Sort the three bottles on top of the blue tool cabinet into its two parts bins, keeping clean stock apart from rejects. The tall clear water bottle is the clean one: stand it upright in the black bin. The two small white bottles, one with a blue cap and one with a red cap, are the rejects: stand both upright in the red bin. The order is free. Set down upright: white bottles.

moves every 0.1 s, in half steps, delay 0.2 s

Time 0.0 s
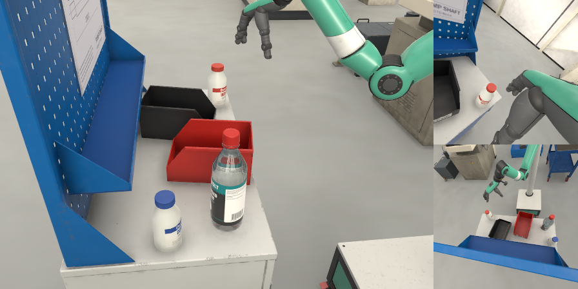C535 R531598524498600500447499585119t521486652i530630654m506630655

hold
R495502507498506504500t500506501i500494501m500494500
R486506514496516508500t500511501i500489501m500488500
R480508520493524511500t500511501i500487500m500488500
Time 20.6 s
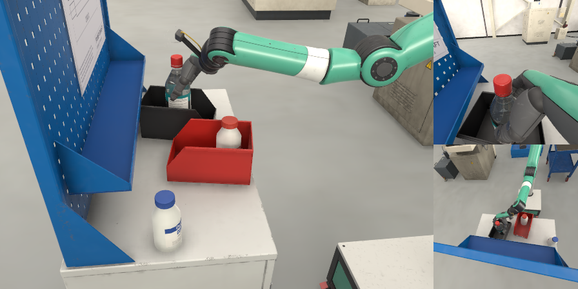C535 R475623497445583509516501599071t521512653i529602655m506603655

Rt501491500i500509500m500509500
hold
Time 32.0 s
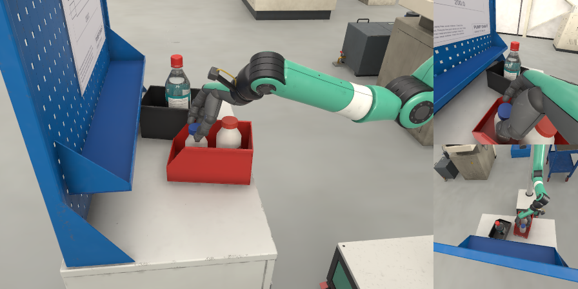C535 R491627448455589492479499598052t521521653i530593655m506594655

Rt500501500
hold
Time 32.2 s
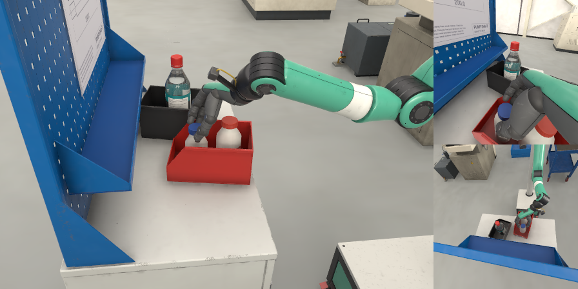C535 R491627448455589492479499598053t521521653i530594655m506594655

hold
R506486501t500496500i500504500m500504500
R510470503
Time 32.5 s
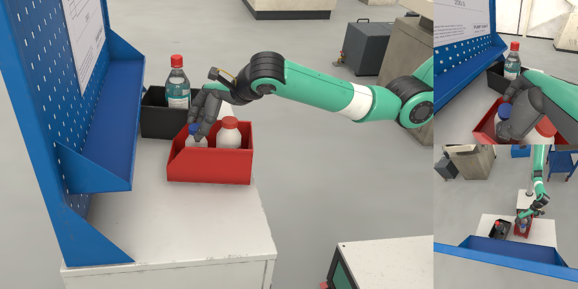C535 R491627448455589492479499598052t521522653i530594655m506594655

R515452503
R521438504i500502500
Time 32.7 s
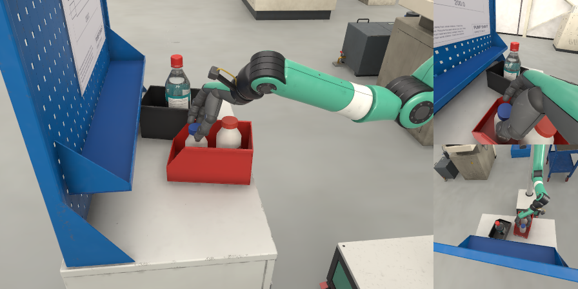C535 R492625449455589492479499598054t521521653i530595655m506595655

R528426503t500494500i500507500m500506500
R532422505t500488500i500512500m500512500
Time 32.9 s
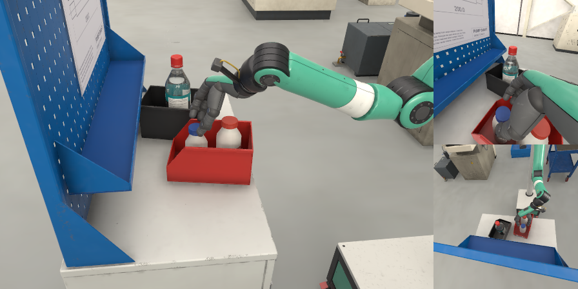C535 R494620449455589492479499598059t521518653i530597655m506598655

R533428507t500484500i500515500m500516500
R528438506t500483500i500516500m500517500
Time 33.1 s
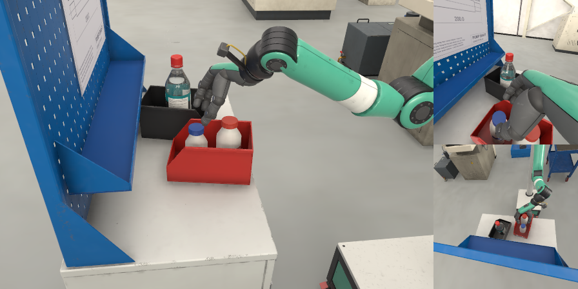C535 R497612449454589492479499598063t521517653i530600655m506600655

R521454504t501487501i500516500m500516500
R512470503t501487499i499510500m500515500
